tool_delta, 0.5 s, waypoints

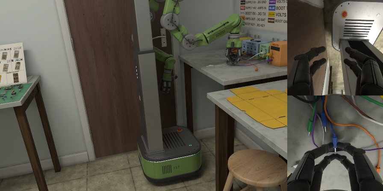R 542 429 1617, 0 100 0, 84 0 -55, 5, tips 18 -10 146, 18 11 146, -18 5 147, -18 -4 147. L 96 705 1959, -24 97 -5, 19 0 -98, 50, tips 18 33 146, 18 -33 146, -18 -33 146, -18 33 146. Base. Camera 1305, -4 35 94, 99 10 0

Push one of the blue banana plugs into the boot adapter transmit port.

R486499500500500500495t500528483i500460472m500459468r500541468 L500500500500501500501t500500500i500500501m500500501r500500501 B500500500
